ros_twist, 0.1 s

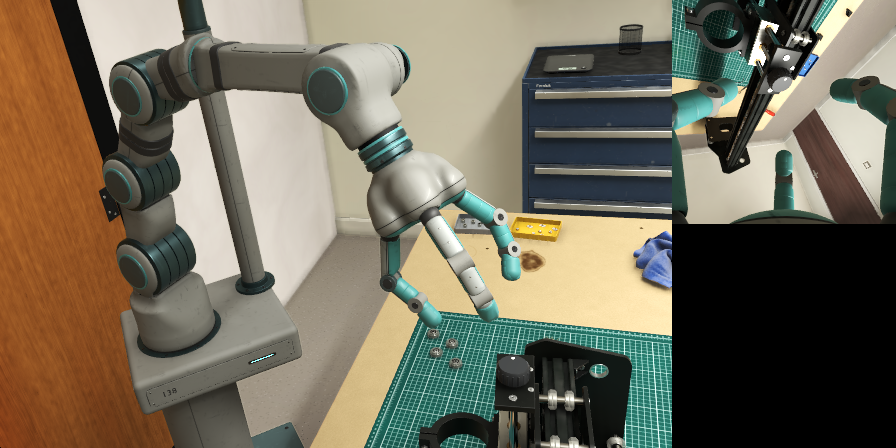R 645 314 429, 49 24 -84, 58 63 52, 103, tips 0 -62 179, 53 31 178, -53 31 178. Camera 1172 -14 858, -84 28 -46, 38 91 -14

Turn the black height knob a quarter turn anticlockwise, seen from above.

twist: {linear: {x: 0.011, y: 0.015, z: -0.011}, angular: {x: -0.08, y: 0.17, z: 0.00}}
gripper: {position: 0.080}
thumb: {thumb_x: 0.000, thumb_y: 0.000, thumb_z: 0.000}
index: {index_x: 0.000, index_y: 0.000, index_z: 0.000}
middle: {middle_x: 0.000, middle_y: 0.000, middle_z: 0.000}
